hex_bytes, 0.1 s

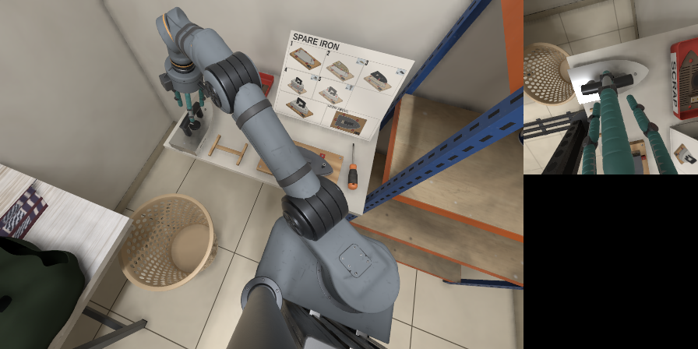R -254 623 533, -19 98 7, -14 -10 98, 70. Base. Camera 760, 0 92 40, 100 0 0

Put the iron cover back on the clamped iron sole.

8067FC877800800800737800800800
